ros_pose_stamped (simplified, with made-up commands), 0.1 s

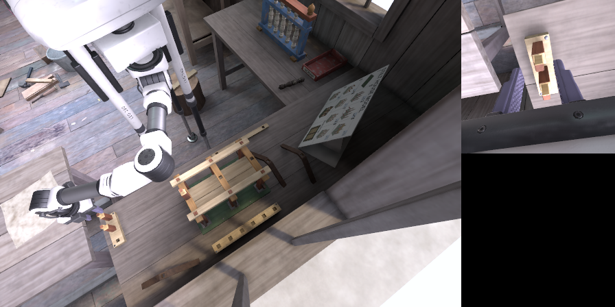R 392 -503 129, 1 1 -100, 15 99 1, 40. Base. Camera 895 -154 956, -36 25 -90, 66 75 -6
pose: {position: {x: 0.3915, y: -0.5035, z: 0.1292}, orientation: {x: 0.076, y: 0.997, z: 0.005, w: 0.003}}
gripper: {position: 0.0398}
base: {forward: 0.0000, left: 0.0000, turn_left: 0.000}

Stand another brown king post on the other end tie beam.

pose: {position: {x: 0.3920, y: -0.5031, z: 0.1246}, orientation: {x: 0.076, y: 0.997, z: 0.004, w: 0.003}}
base: {forward: 0.0003, left: 0.0002, turn_left: 0.000}
